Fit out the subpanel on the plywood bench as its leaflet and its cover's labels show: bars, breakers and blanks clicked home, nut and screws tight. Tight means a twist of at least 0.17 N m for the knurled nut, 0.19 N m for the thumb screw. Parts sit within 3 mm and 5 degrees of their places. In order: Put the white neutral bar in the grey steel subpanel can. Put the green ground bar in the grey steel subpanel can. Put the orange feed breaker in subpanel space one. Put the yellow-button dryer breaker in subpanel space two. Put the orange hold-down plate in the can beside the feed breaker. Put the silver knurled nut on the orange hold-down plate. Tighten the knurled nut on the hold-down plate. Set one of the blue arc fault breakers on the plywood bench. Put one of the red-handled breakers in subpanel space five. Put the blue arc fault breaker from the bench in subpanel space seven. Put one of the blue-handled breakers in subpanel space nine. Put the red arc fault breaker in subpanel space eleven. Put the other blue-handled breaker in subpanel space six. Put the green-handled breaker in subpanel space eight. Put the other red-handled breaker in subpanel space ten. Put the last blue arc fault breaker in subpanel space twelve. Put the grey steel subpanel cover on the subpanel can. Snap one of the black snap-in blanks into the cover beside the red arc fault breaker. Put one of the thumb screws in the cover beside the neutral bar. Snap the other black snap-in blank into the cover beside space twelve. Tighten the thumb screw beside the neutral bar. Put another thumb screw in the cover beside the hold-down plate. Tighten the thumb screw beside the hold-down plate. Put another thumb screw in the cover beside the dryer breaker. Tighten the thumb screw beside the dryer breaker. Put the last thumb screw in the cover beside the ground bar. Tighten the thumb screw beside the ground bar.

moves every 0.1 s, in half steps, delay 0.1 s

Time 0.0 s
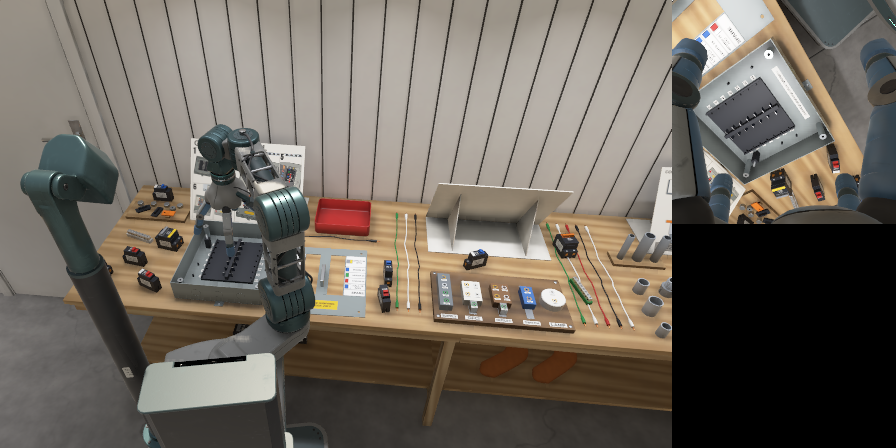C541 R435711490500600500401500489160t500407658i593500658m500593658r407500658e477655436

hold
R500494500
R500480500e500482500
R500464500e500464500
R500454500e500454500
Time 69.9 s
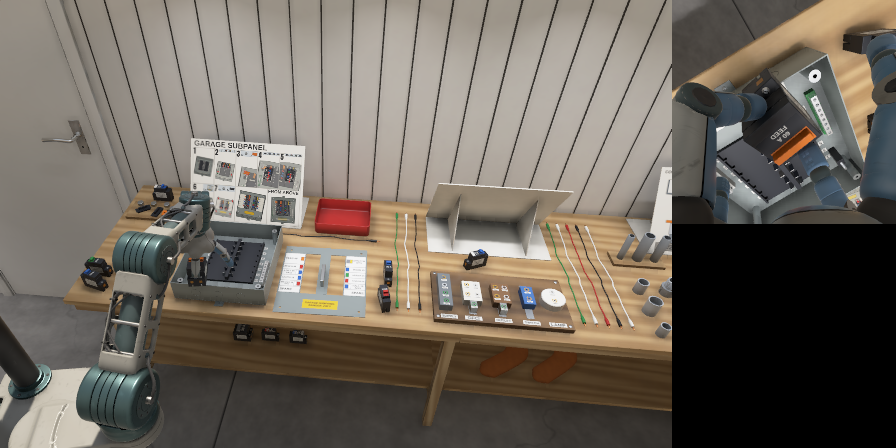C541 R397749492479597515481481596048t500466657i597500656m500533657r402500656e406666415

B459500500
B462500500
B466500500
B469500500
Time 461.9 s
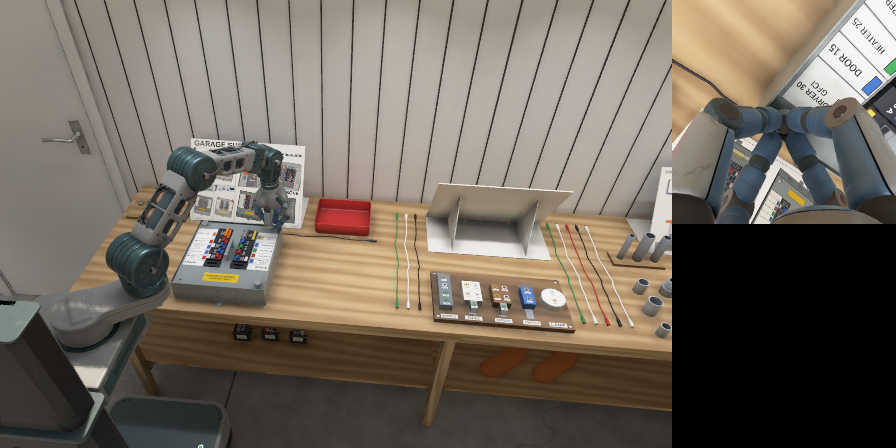C541 R452763555500600500400500504013t500484657i516500657m500516657r484500658e413672501

R499510502500542500500
R500508500500590500500
R500508500500610500500e499498502
R500506500500614500500
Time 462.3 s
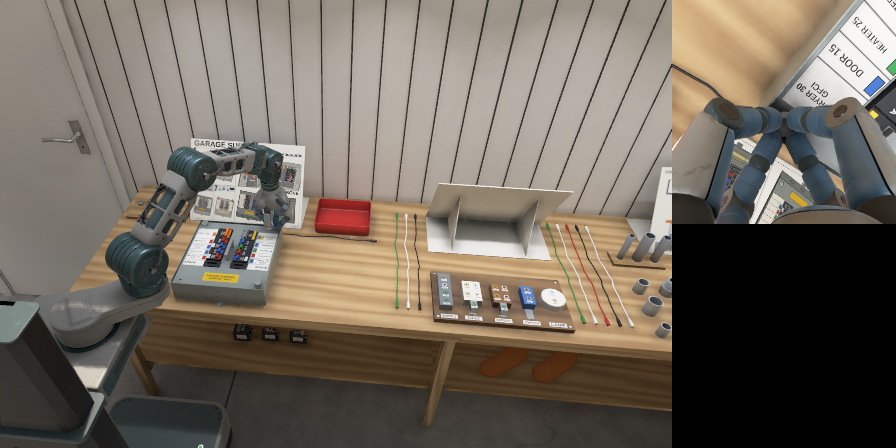C541 R452764555500600500409500541013t500484657i517500657m500516657r484500657e413671501

R500508500500616500500
R499508502499616502500
R499506502499616502500t500500501i499500501
R500506500500614500500
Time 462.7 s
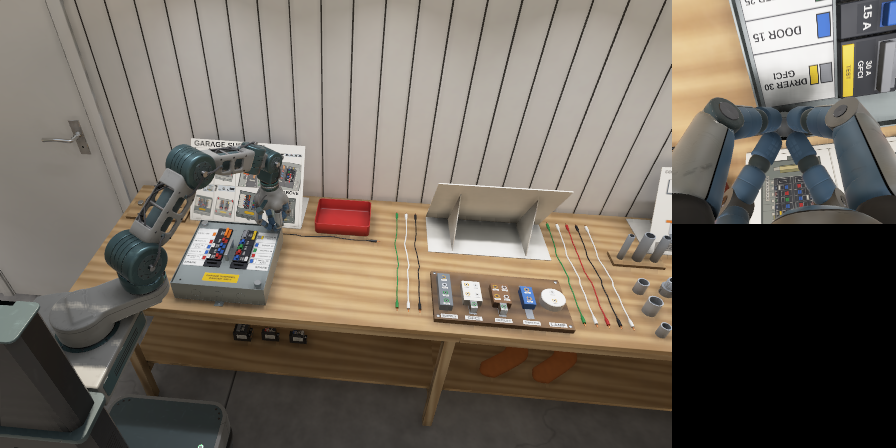C541 R452764555500600501469499595013t500484657i517500657m500516657r484500657e411671503

R499506502500614500500
R499508502500614500500
R499508502500616500500i499500500
R499508502500616500500
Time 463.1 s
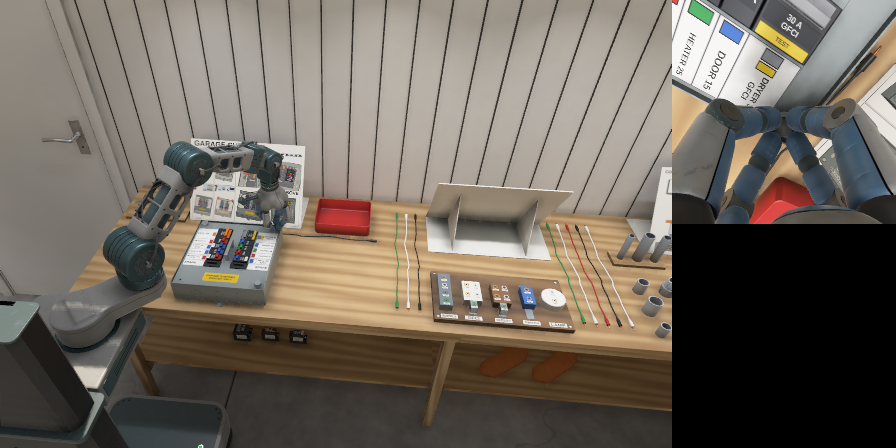C541 R452764555501600500549499587014t500483658i516500658m500516657r483500658e409669505

R500508500500614500500
R500508500500614500500t500501499i499500499
R500508500500616500500m500500501r501500500
R500508500500616500500
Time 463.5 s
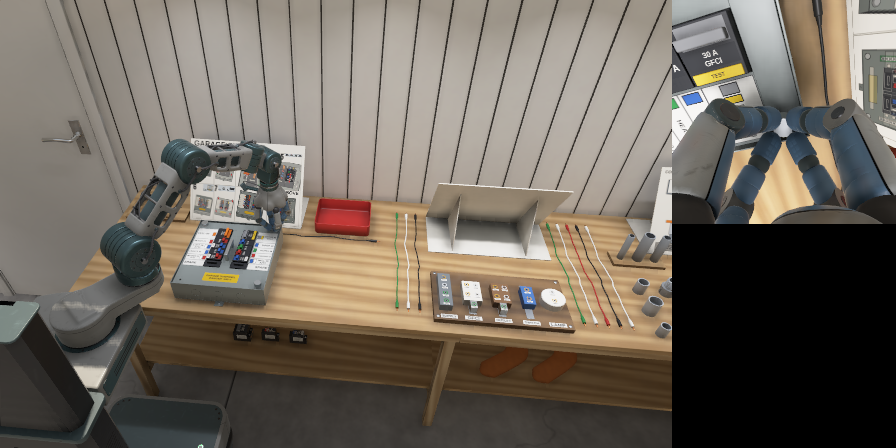C541 R452764555501600500598499522014t500483658i516500658m500516657r483500658e407669506

R500506500500614500500t500501499e499504504
R499506502500614500500r502500499
R500508500502616501500
R500506500500616500500
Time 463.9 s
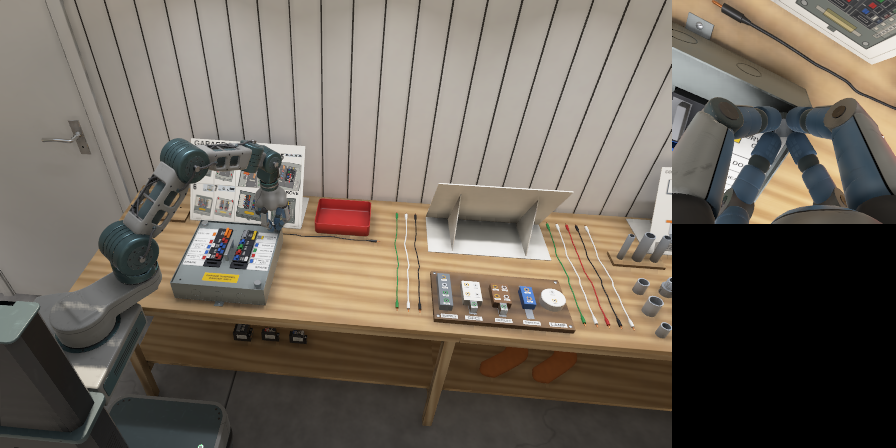C541 R452764555501600500582499442014t500483657i516500657m500516658r483500658e406670507

R500506500499614502500m500500499
R499508502499614502500
R499506502500614500500
R500506500500608500500m500499500
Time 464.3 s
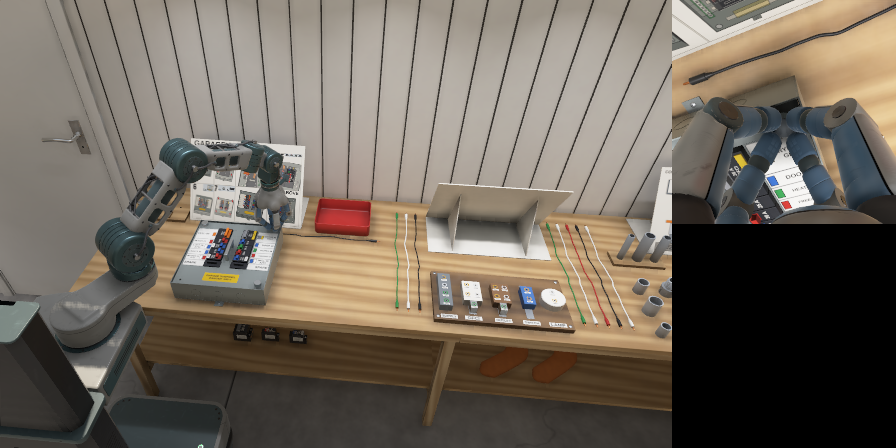C541 R452764555500600499512499401014t500484657i516500657m500517657r483500658e405671509

R500506500500570500500t500501500
Rr503500499
Ri499500500
hold
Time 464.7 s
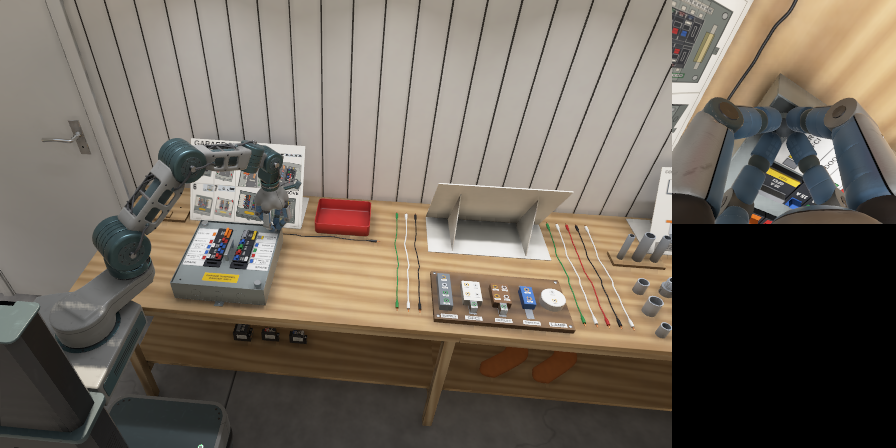C541 R452764555500600500472500404014t500484657i516500658m500517658r483500658e404671510

Rt500499500i502500500m500501499r500500499
R499498502500502500500t500498500
R499492502500494500500t500501500i499500500m500499500r502500499
R500492500500456500500i498500499m500498499
R500494500500414500500t500506497i491500496m500491496r508500496
R500498500500392500500t500501500i499500500m500499500r500500501
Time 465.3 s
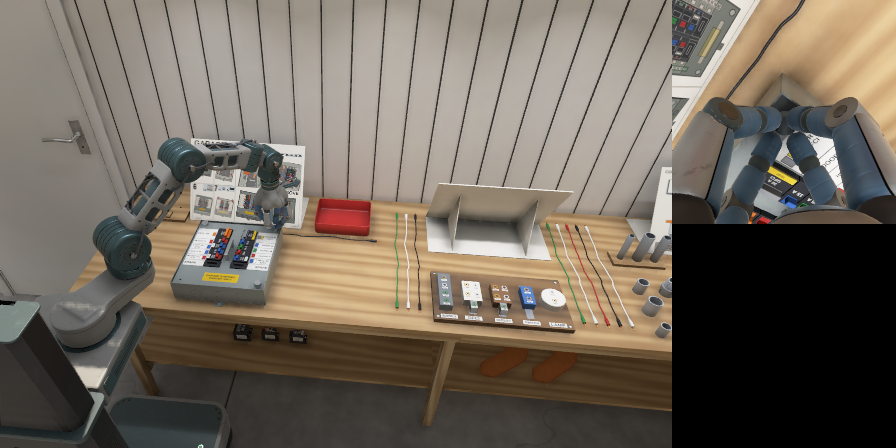C541 R452763555500600500494500400013t500484657i516500657m500516657r485500656e404670509

R500500500500388500500t500499500i502500501m500501501
R498500499500388500500r496500502
R500500500500388500500t500499501i502500501r498500501
R501500498500388500500m500501501
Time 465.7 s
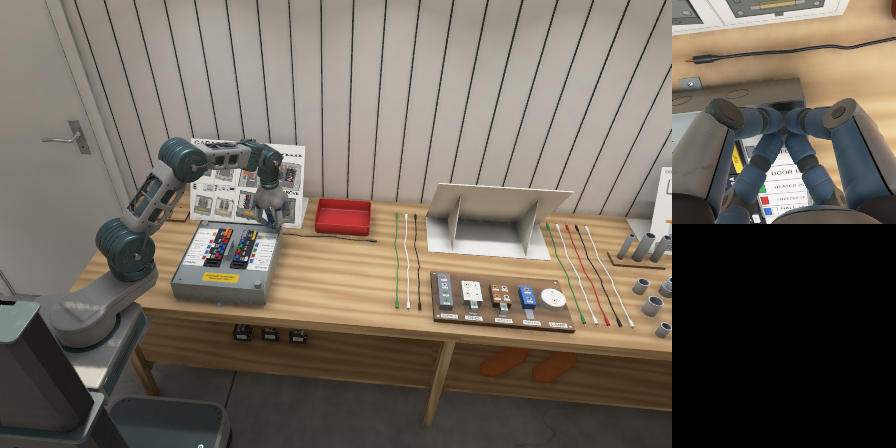C541 R452763555500600499570499428012t500484657i516500657m500515657r484500657e405669508

R500500500500386500500
R500500500502386501500
R500500500500388500500e516500487
R501500498500390500500
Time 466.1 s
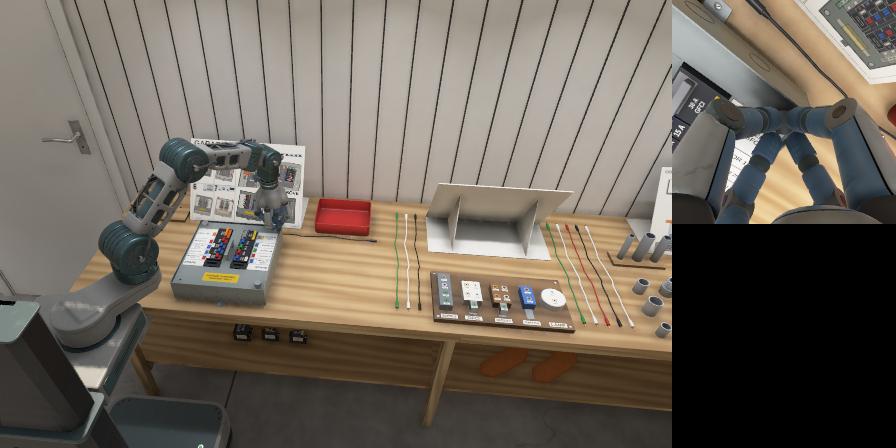C541 R452763555501600500600499504013t500484658i516500657m500516658r484500657e408669506

R500500500500388500500
R499500502500388500500
R499500502499388502500
R501500498499388502500
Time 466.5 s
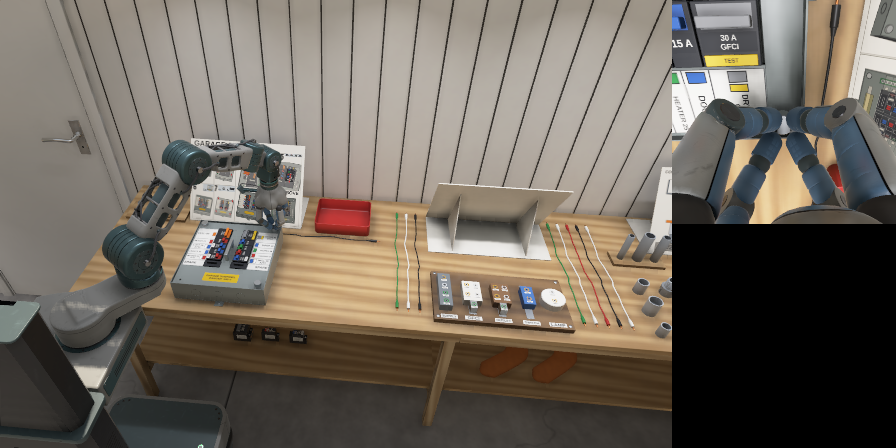C541 R452763555501600500565499576013t500484658i516500657m500516658r484500657e409669504

R501500498500388500500
R498500499500388500500
R500500500500388500500
R500500500500388500500
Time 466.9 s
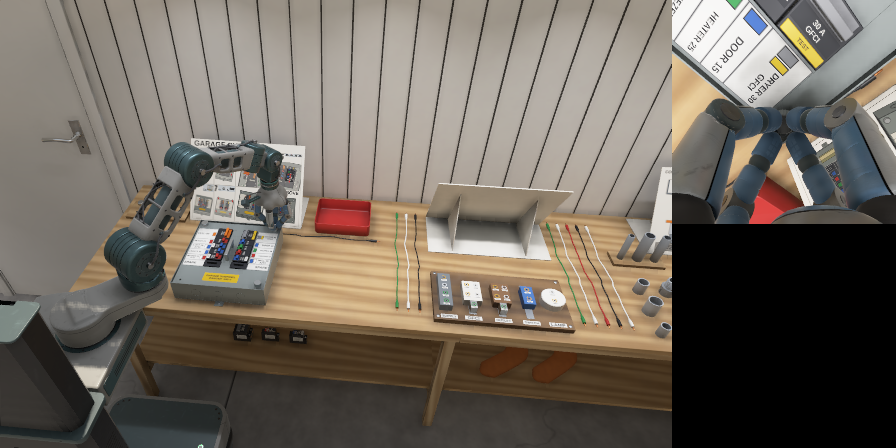C541 R452763555500600500487500599013t500484658i516500657m500516658r484500657e411670502

R500500500500388500500
R500500500500388500500
R500500500500388500500
R499500502500388500500
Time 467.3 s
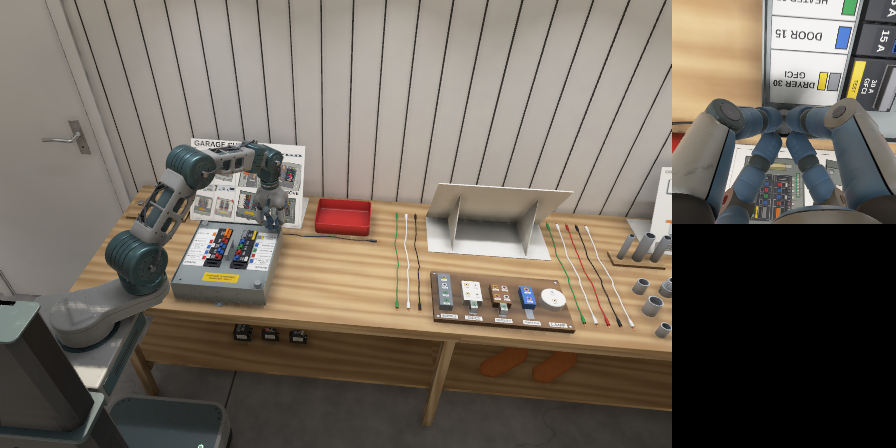C541 R452763555500600500418500557013t500484658i516500657m500516658r484500657e412671501

R500500500500396500500
R500508500500434500500
R500514500500482500500
R500512500500542500500
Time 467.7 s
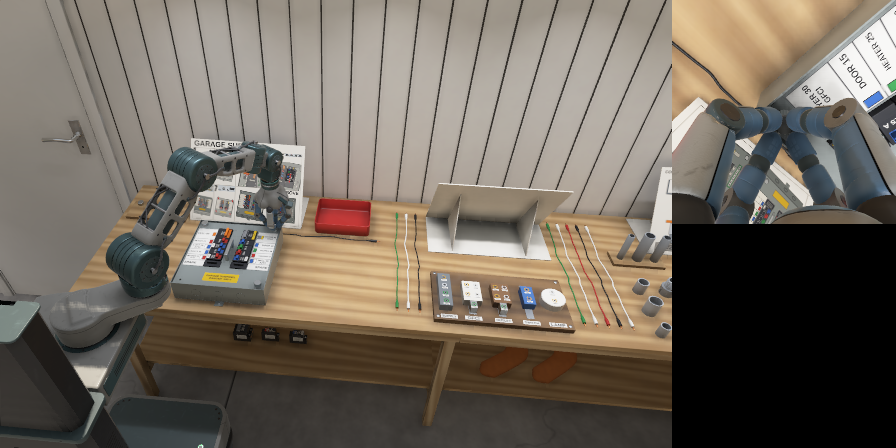C541 R452764555500600500400500500013t500484658i516500657m500516658r484500657e413672501

R500508500500590500500t500499500e500500500
R500508500500610500500
R500508500500614500500
R499508502500616500500
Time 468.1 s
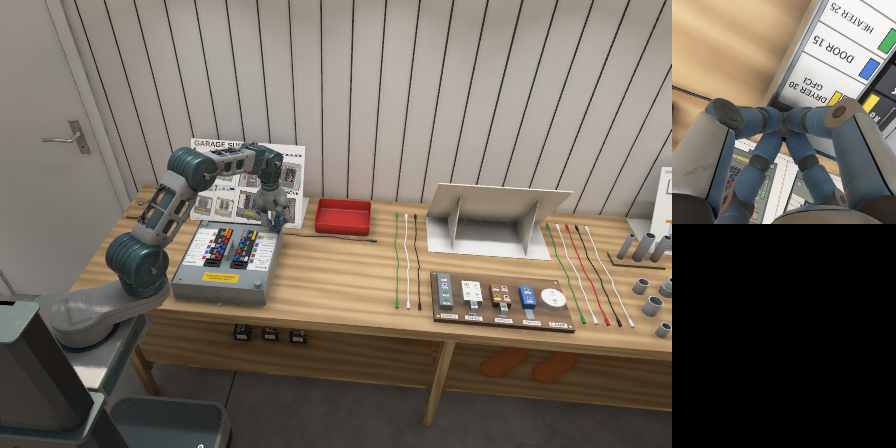C541 R452764555500600500419500558013t500484657i516500657m500516658r484500657e412671502

R499508502500616500500
R500508500500614500500
R500508500499614502500
R500508500499616502500
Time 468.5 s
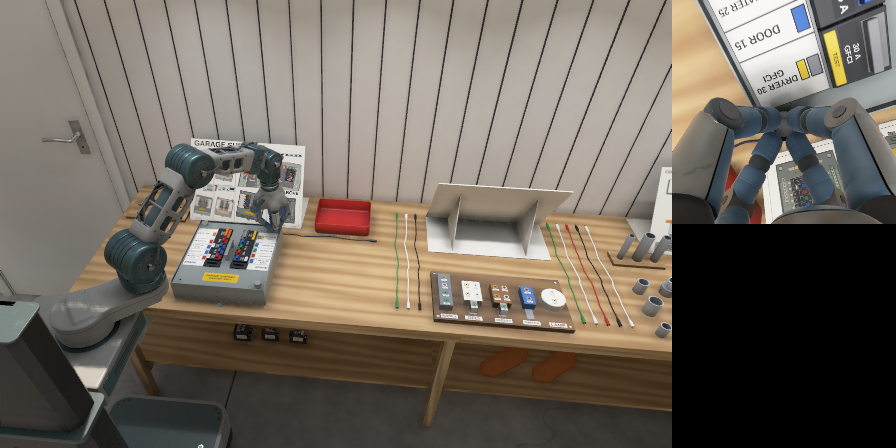C541 R452764555501600501489499599013t500483658i516500657m500516658r484500657e411670503

R499508502500616500500
R499508502500614500500
R499508502500614500500t500501500m500501500
R500508500500616500500e496500505
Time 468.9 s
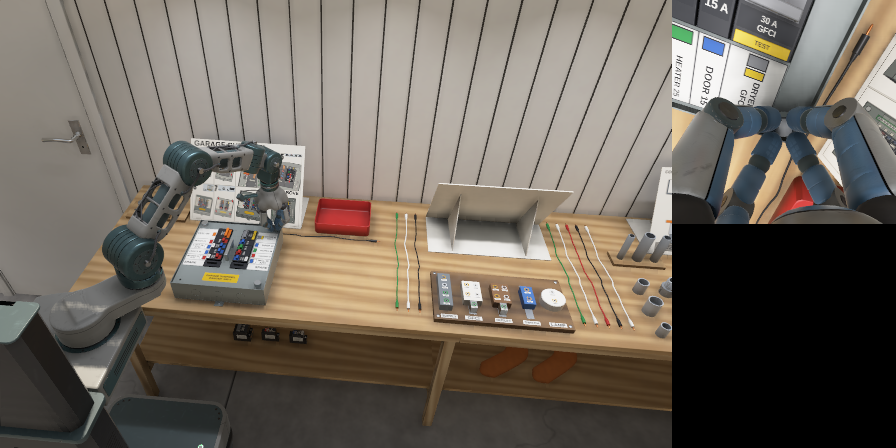C541 R452764555501600500566499575014t500483658i516500657m500516658r484500657e409670505

R500508500500616500500
R500508500500614500500
R499506502500614500500
R499506502500614500500
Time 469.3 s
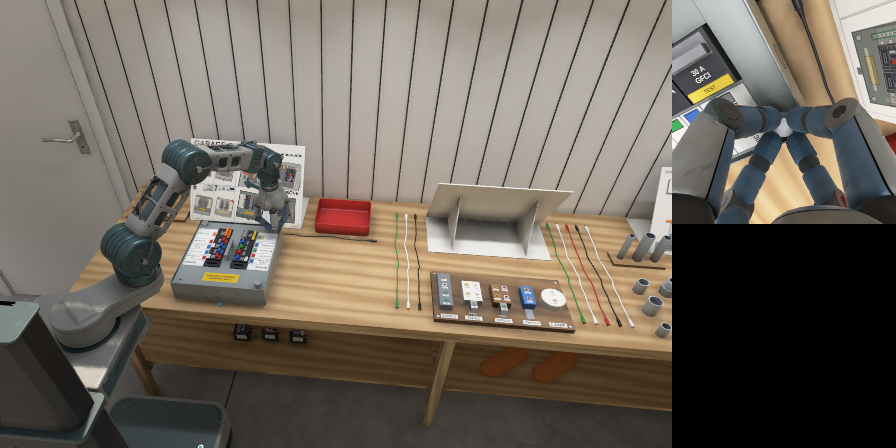C541 R452764555501600500600499501015t500483658i517500657m500517658r483500658e407670507

R499508502500616500500m500499500
R500506500500616500500t500502499
R500506500500614500500
R500506500500614500500i499500500
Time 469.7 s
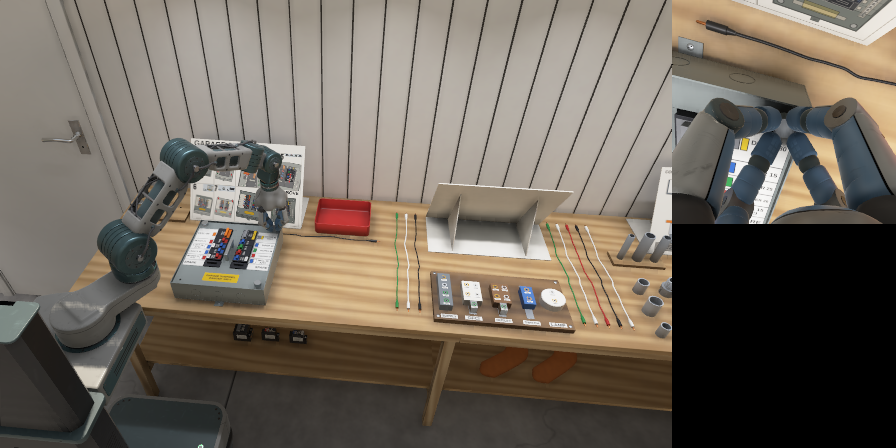C541 R452764555500600500568499427014t500484658i516500657m500517658r483500658e406670508

R500506500500616500500m500498499
R500506500500616500500
R500506500500606500500r502500499
R500506500500568500500
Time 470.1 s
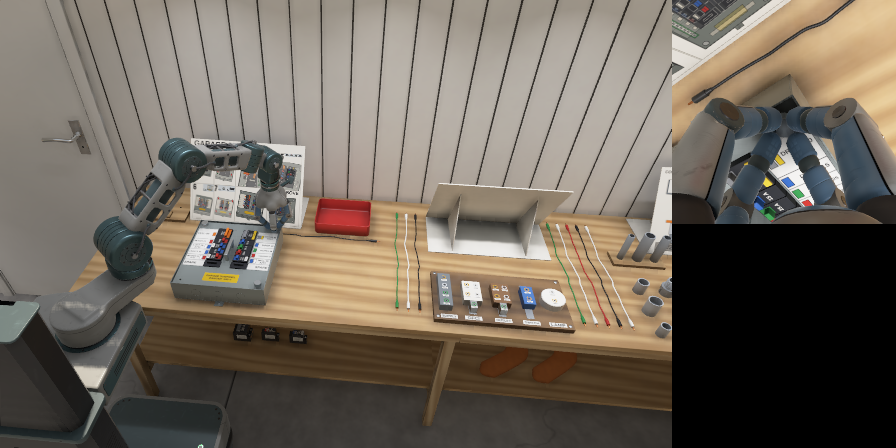C541 R452764555500600500492500400014t500484657i516500658m500517658r483500658e404671510

R499506502500528500500
hold
Rm500497499
Rt500498499i502500500m500500499r499500499
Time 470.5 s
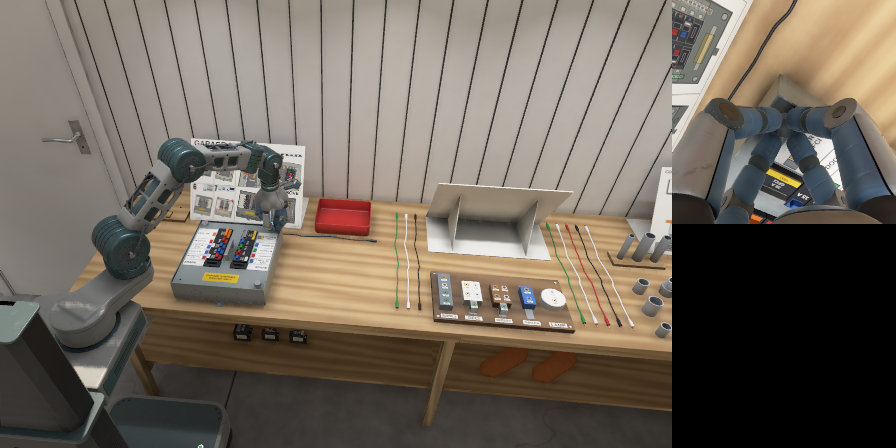C541 R452764555500600500472500404014t500484657i516500658m500517658r483500657e404671510

R500498500
R500492500500492500500t500501500i499500500m500498499r501500500
R500490500500454500500t500504499i493500498m500494498r506500498
R500494500500414500500t500505498i490500495m500491496r509500496
R500500500500394500500t500505498i491500495m500491496r509500496
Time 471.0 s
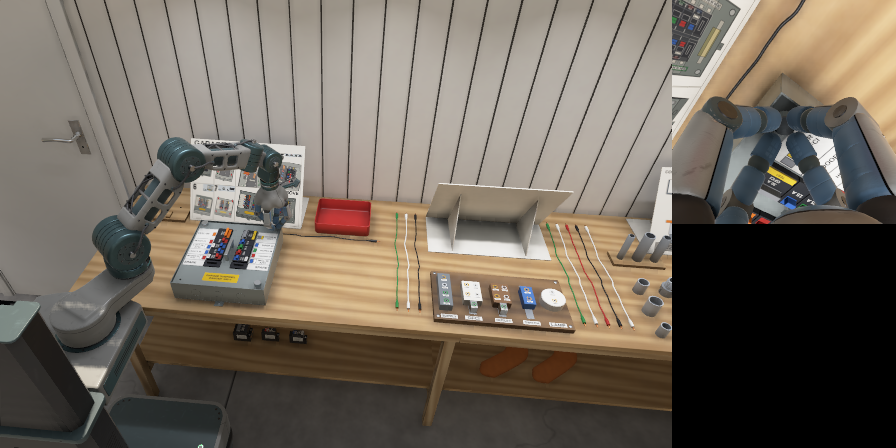C541 R452763555500600500495500400010t500485656i514500657m500514656r486500656e404670509

R500500500500388500500t500498502i504500502m500503502r497500502e513496490
R500500500500386500500
R501500498500388500500m500504502
R499500502500388500500i502500501
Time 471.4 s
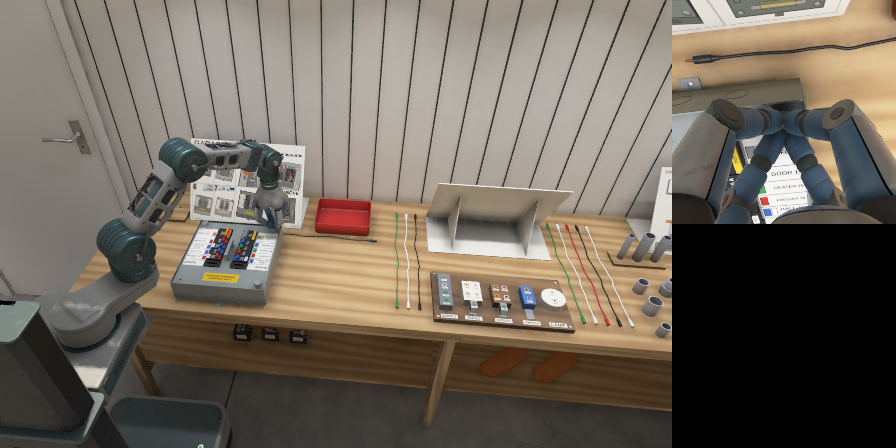C541 R452763555500600500570499428011t500484657i515500657m500515657r485500657e406669507

R499500502500388500500
R501500498500388500500
R501500498499388502500
R498500499499388502500
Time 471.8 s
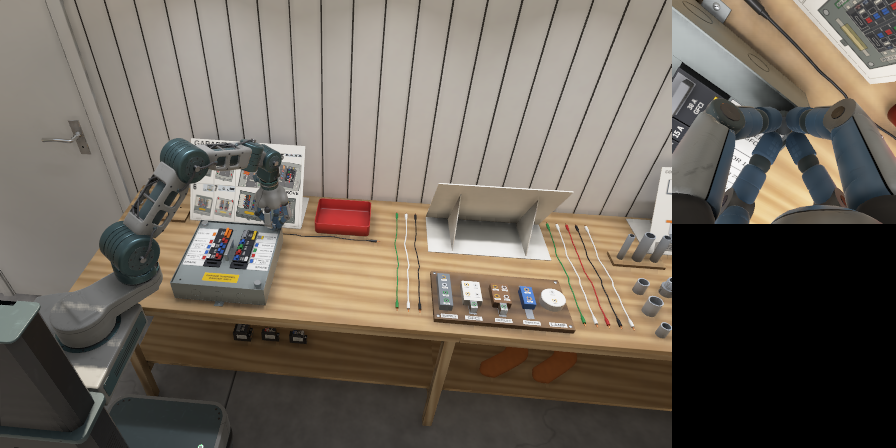C541 R452763555501600500600499504013t500484658i516500658m500516657r484500657e408669506

R497500500500388500500
R500500500500388500500
R500500500500388500500
R500500500500388500500
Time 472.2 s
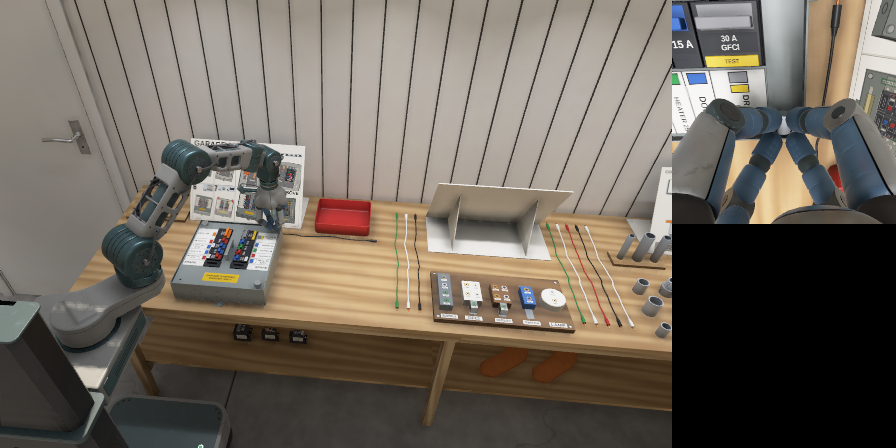C541 R452763555501600500565500576013t500484658i516500658m500516657r484500657e409669504

R500500500500388500500
R500500500500388500500
R500500500500388500500e514508488
R500500500500388500500
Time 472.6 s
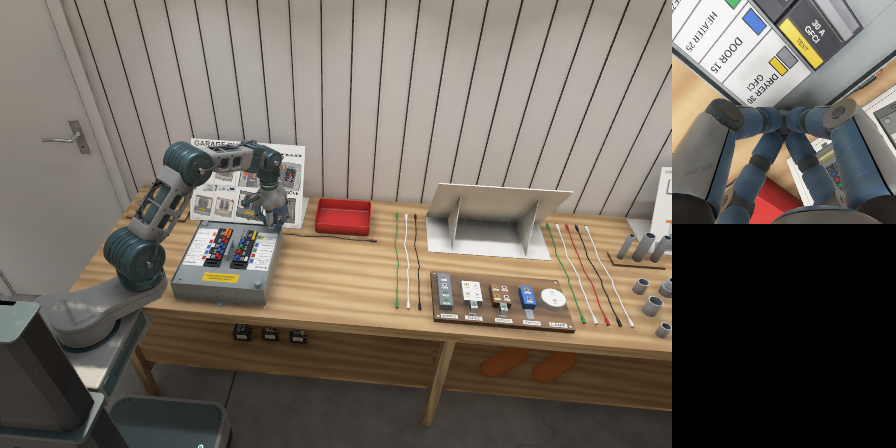C541 R452763555500600501487499599013t500484658i516500658m500516657r484500657e411670502

R501500498500388500500
R499500502500388500500
R499500502500388500500
R501500498500388500500
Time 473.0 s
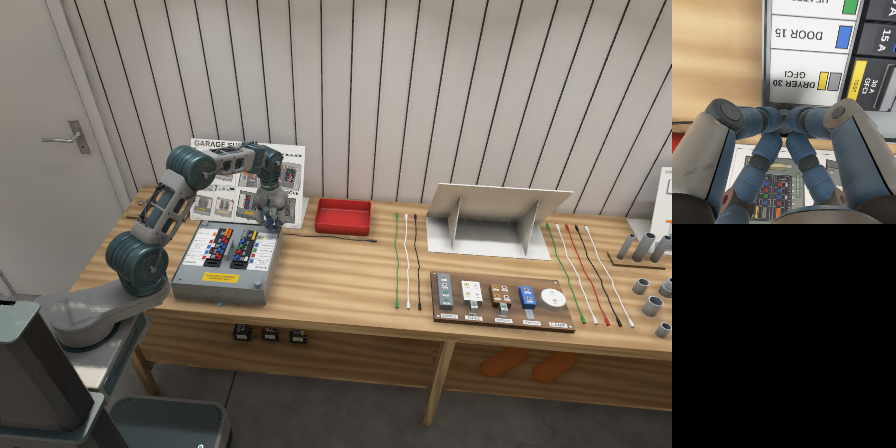C541 R452763555500600500418500557013t500484658i516500658m500516657r484500657e412671501

R500500500500394500500
R500508500500434500500
R500516500500476500500
R500514500
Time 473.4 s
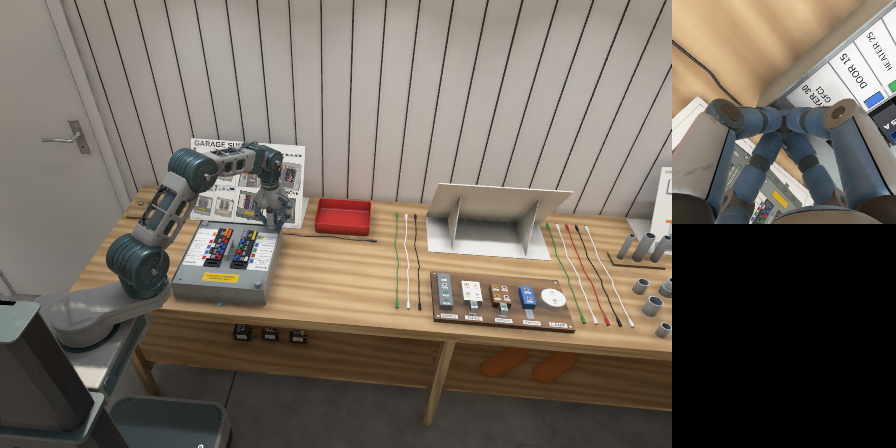C541 R452764555499600500400499500012t500484658i516500657m500516657r484500657e413673501

Rr499500500
Rt500505497i492500496m500493496r508500496
Rm500493497
R500512500t500505498i493500497r507500497
R500514500i493500497
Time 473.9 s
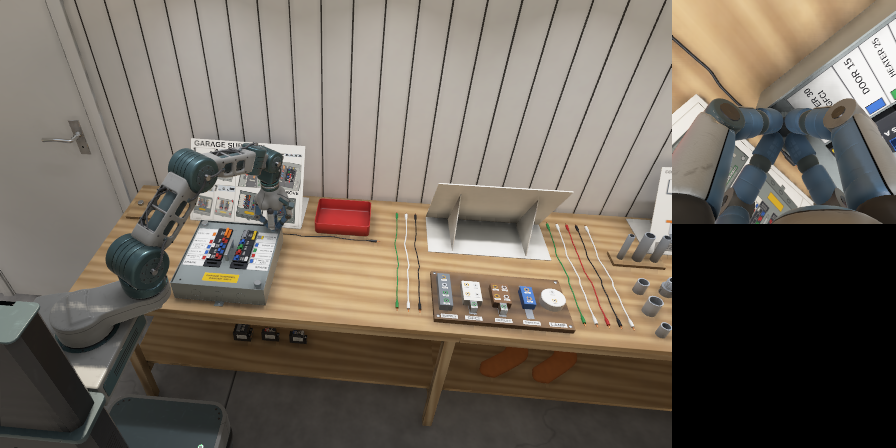C541 R452764555500600500400500499009t500486656i514500656m500514656r487500656e413673501

R500518500t500504498i492500497m500493497r506500497
R500522500t500505498i492500496m500492496r507500497
Ri491500496m500491496r508500497
Rt500506497i490500495m500491495r508500496
Ri490500495m500490495r509500495
Rt500507496i489500494r510500494
Ri487500494m500488494r511500494
Rt500507496i486500492m500487493r513500493
hold
R500524500499520502500t500509495i484500491m500485491r515500491
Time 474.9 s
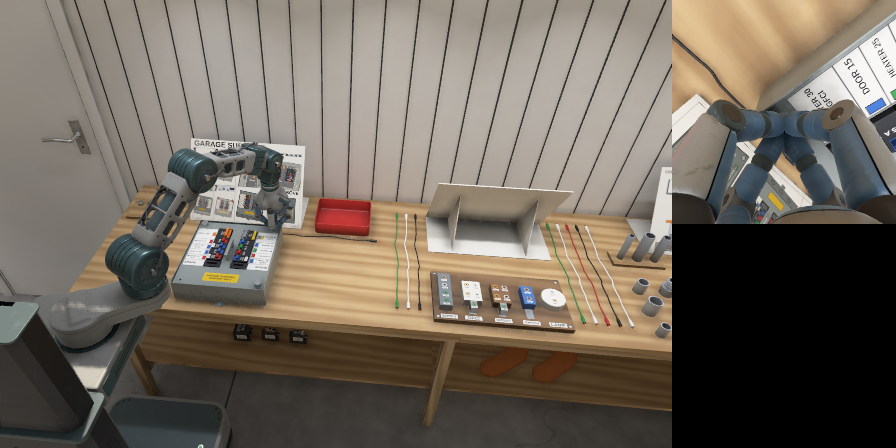C541 R452764555500600501400500499004t500489655i512500655m500512655r489500655e413673501

R500524500499554502500
R499524502499580502500t500510495i482500490m500483490r517500490
R499524502499588502500t500511494i481500489m500482489r518500489
R499524502499588502500t500512494i480500488m500481489r519500489
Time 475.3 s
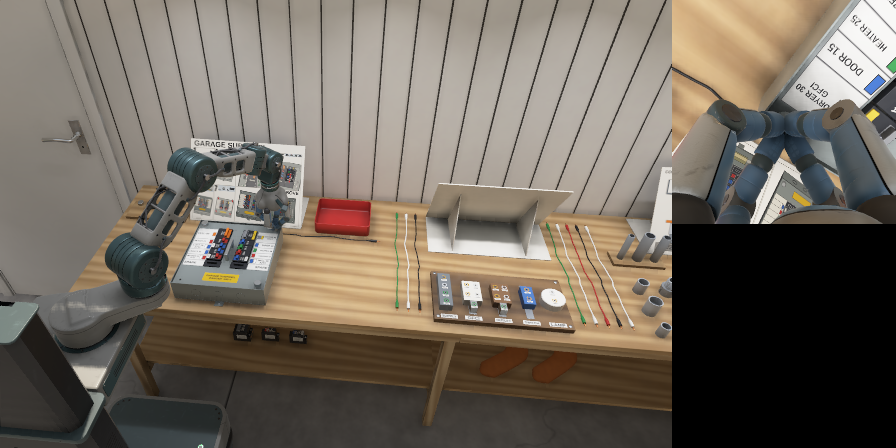C541 R452764555500600501408499539004t500489655i512500655m500512655r489500655e413672501

R499524502497590500500t500512493i479500487m500480487r520500487
R499524502499590502500t500513493i478500486m500479487r521500487
R499524502499590502500t500514492i477500485m500478486r522500486e502504504
R499522502499588502500i476500485m500477485r523500485e502506504
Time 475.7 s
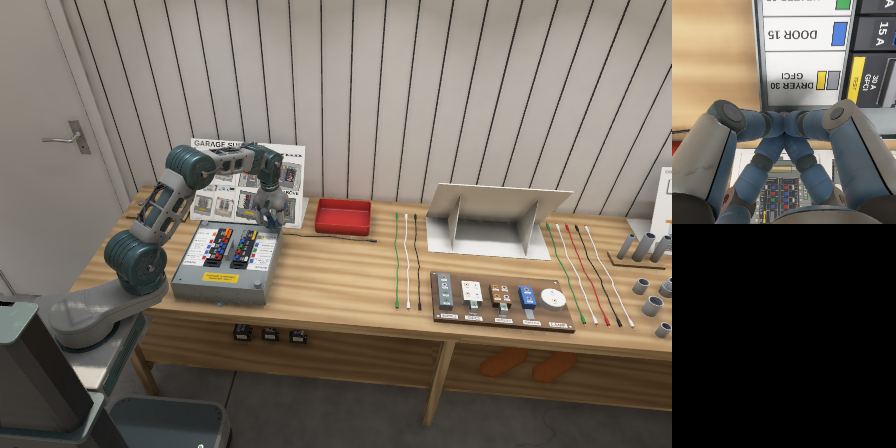C541 R452764555500600501450499587003t500489655i512500655m500512655r489500655e412671502

R499522502499588502500t500515491i475500483m500476484r524500484
R499522502499590502500t500516490i474500482m500475483r525500483
R499522502499590502500i473500482m500474482r526500482
R499522502499588502500t500517489i472500480m500473481r527500481
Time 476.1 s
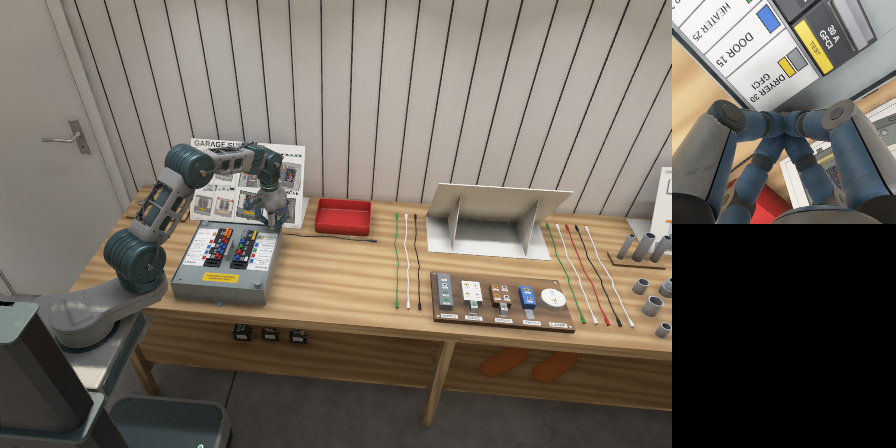C541 R452764555500600501512499599003t500489655i512500655m500512655r489500655e411670503

R499522502499588502500t500518489i471500480m500472480r528500480
R499522502500590500500t500519488i470500478m500471479r529500479
R499522502500590500500
R500522503499588502500t500520487i468500476m500469477r531500477
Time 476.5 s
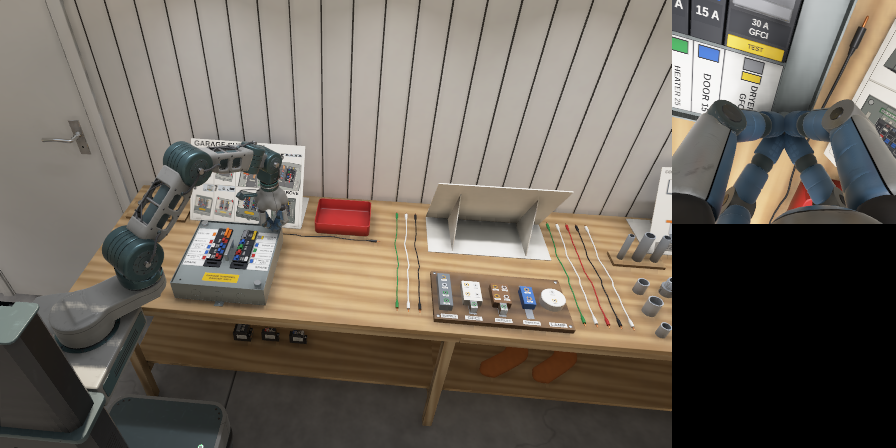C541 R452764555501600501570499572003t500489655i512500655m500512655r489500655e409670505

R500522503499588502500
R500522503500590500500t500521486i467500475m500468475r532500475
R500522503500590500500t500522485i466500473m500467474r533500474
R500522503500590503500i465500473m500466473r534500473
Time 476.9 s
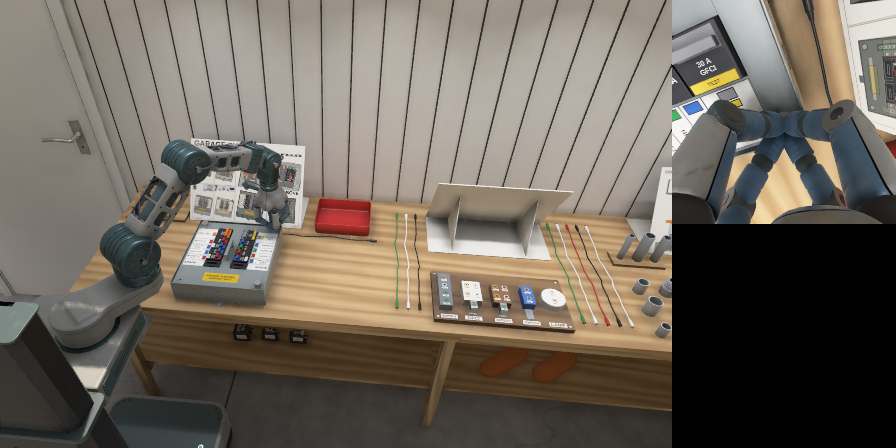C541 R452764555501600500599499516003t500489655i512500655m500512655r489500655e408670506

R500522503500590503500t500523484i464500471m500465472r535500472
R500522503500588500500
R500522503498590499500t500524483i463500469m500464470r536500470
R500522503500592500500t500525482i462500468m500463469r537500469
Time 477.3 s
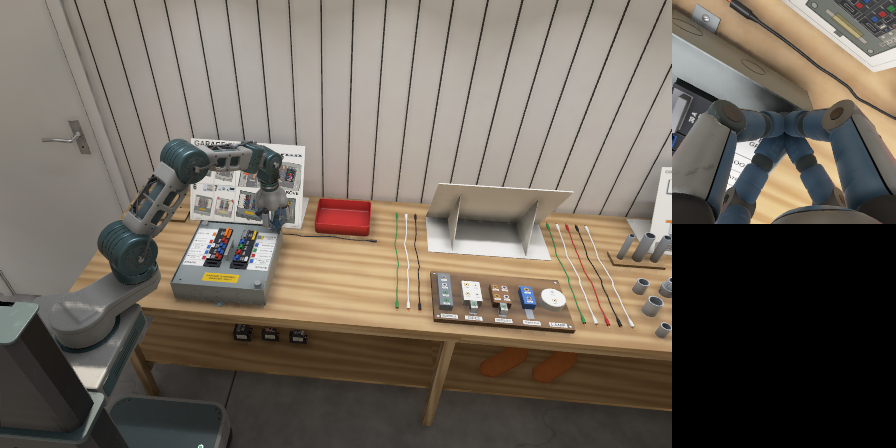C541 R452764555501600500589499454003t500489655i512500655m500512655r489500655e406670508

R502522501500592500500i461500467m500462468r538500468
R502522501500572500500t500526481i461500466m500461467r538500467
R502502504500500500500
hold
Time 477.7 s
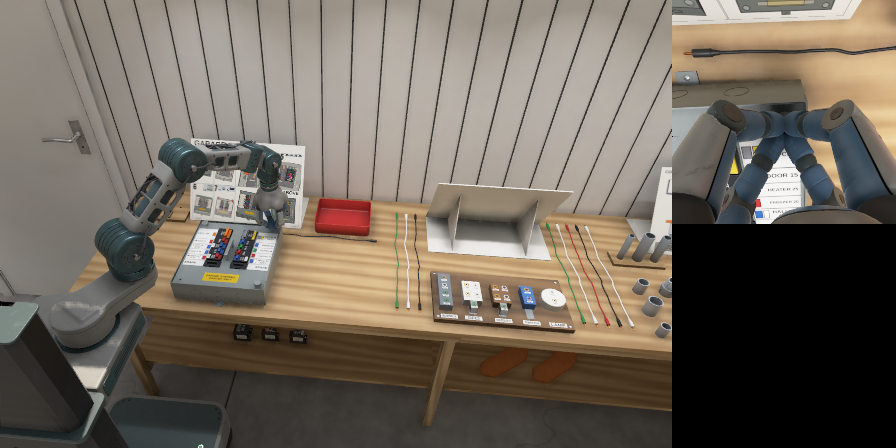C541 R452764555501600500556499417003t500489655i512500655m500511655r489500655e405670509

hold
hold
hold
R502506501
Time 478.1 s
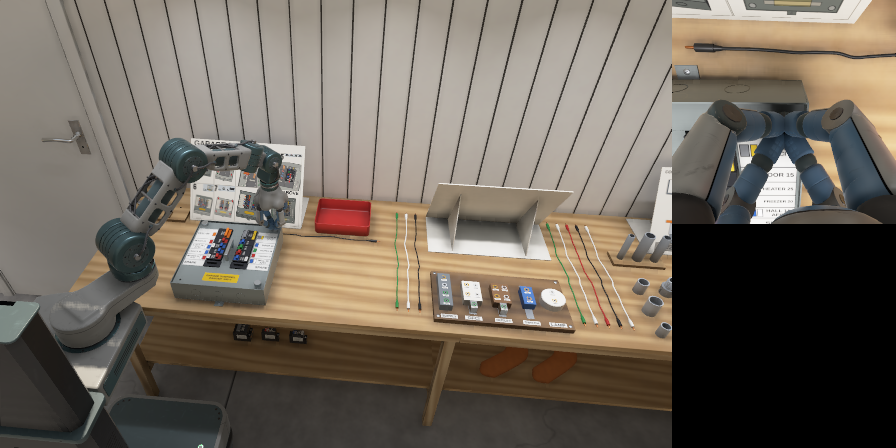C541 R452764555500600499564499423003t500489655i511500655m500511655r489500655e405670509

R502514501
R503524502502502501500
R503526502502522501500
R502526504502540501500
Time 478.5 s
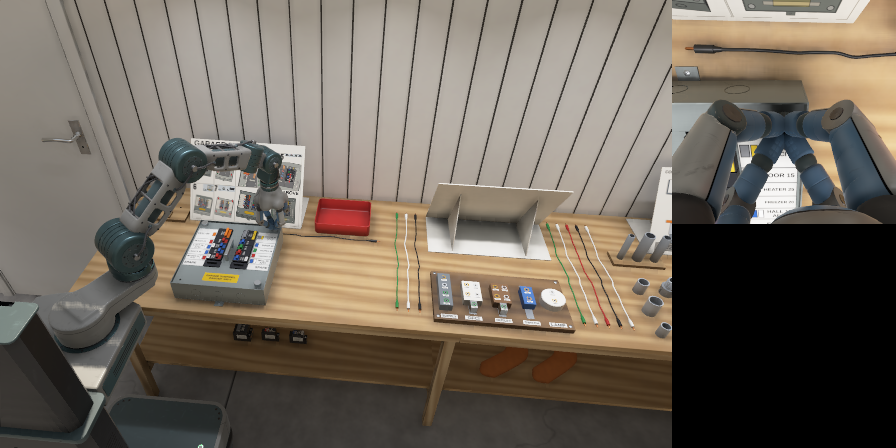C541 R452764555500600500560500420003t500489655i511500655m500511655r489500655e406670509

R502526504500534500500
hold
hold
R500518503500500500500i462500467m500462467
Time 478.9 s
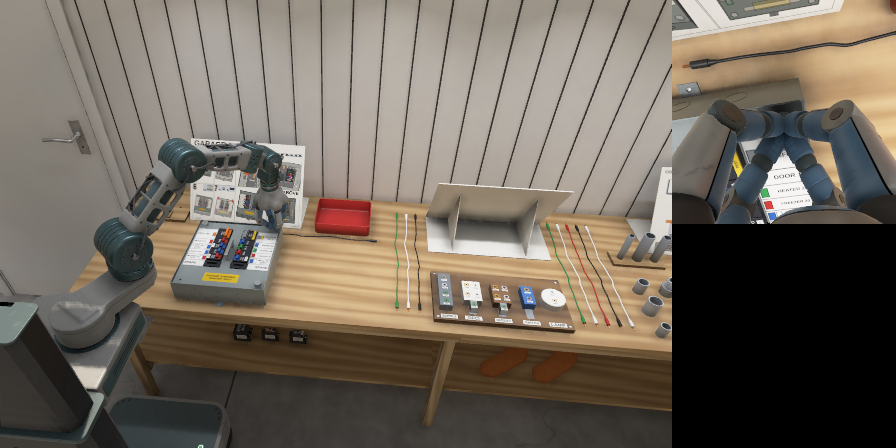C541 R452764555500600500549500413003t500489655i511500655m500511655r489500655e405670509

R500512503500496500500t500518488i471500478m500471478r529500478
R502508504500496500500t500501498i493500495m500494495r507500495
R502504504t500490502i509500502m500509502r491500502
R500488503t500484503i516500503m500516503r484500503
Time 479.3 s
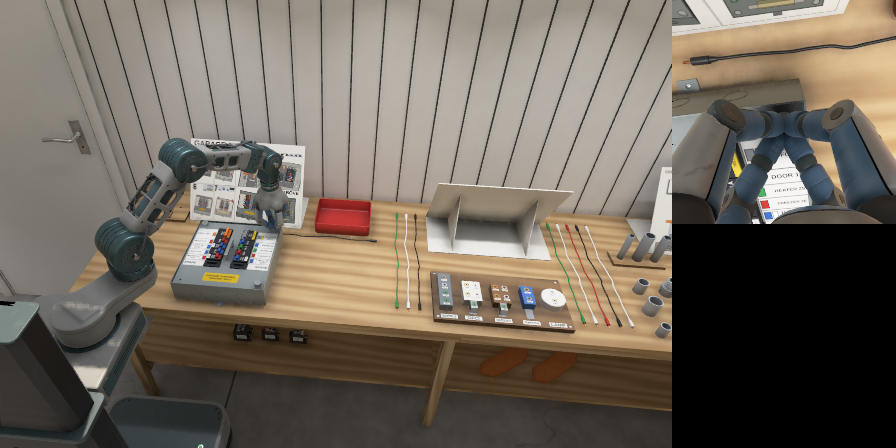C541 R452764555500600500553500415006t500487654i512500654m500512654r488500654e405670509

R500474503t500486503i516500503r482500503
R500478500t500493501i509500502m500509502r489500502
Rt500499500r497500500
R500500500r501500500
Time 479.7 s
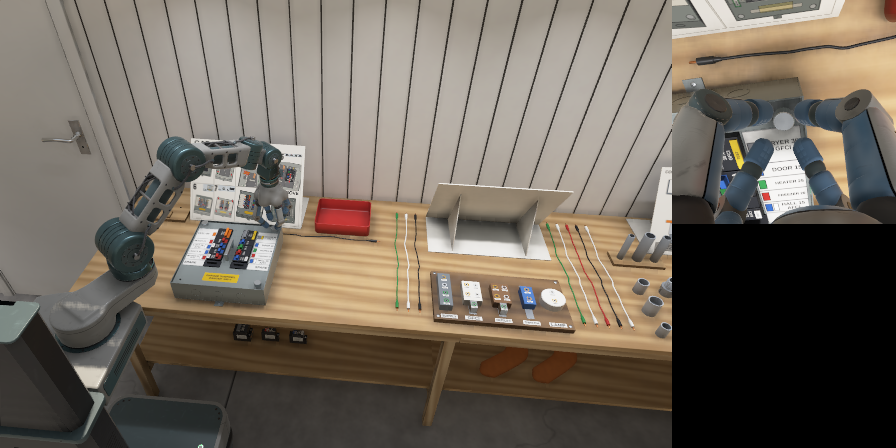C541 R452760556501600500552500415033t500474657i526500658m500526658r472500658e404669508

hold
hold
Rr501500500
R482496506500488500500
R447488519500468500500
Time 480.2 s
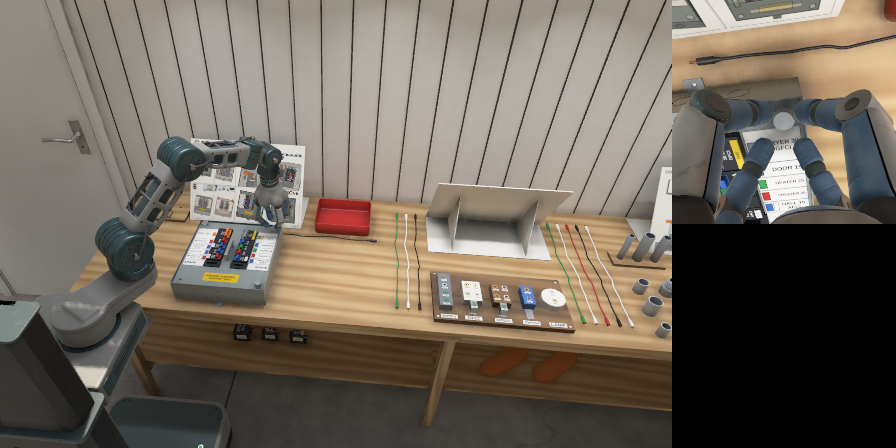C541 R451760556500600500554500416033t500474657i527500658m500526658r474500657e404668508

R415486530500448500500
R401492534500438500500
R399498534499436502500
R397500536499436502500
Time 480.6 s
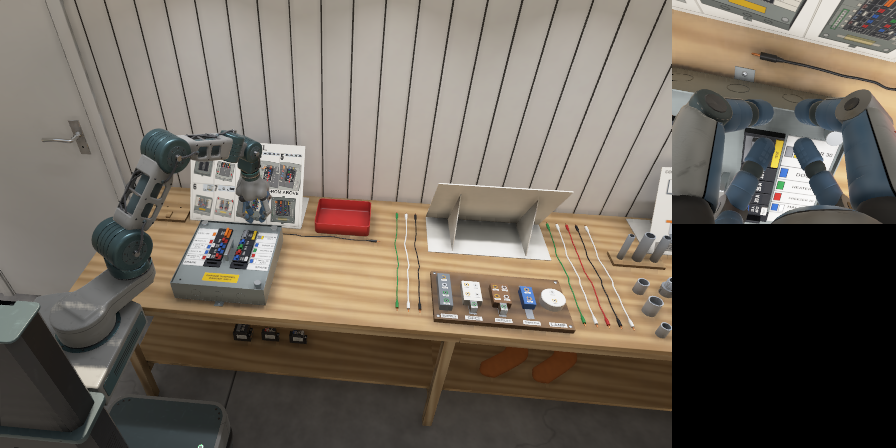C541 R431758563500600500584500446033t500474657i526500658m500526658r474500657e392663510

R396500537500434500500
R396500537500434500500
R396500537499434502500
R396500537499434502500
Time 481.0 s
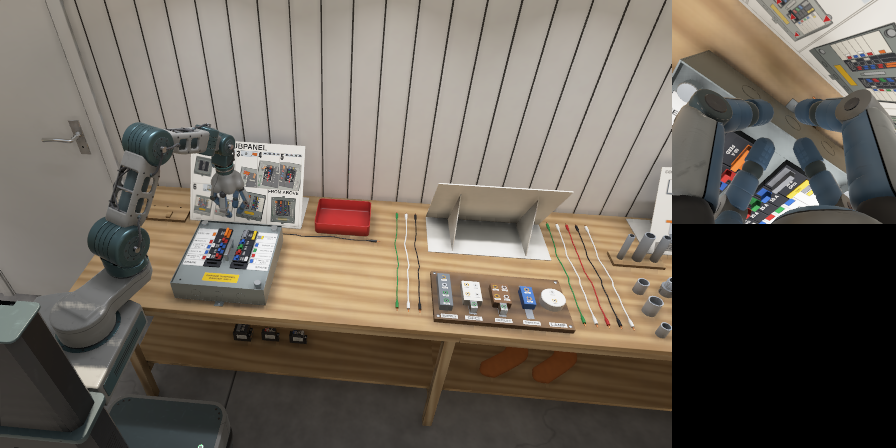C541 R409758571500600500600500493033t500474657i526500658m500526658r474500657e381660513

R397500536500450500500
R396500537500474500500
R398502539
R396502540
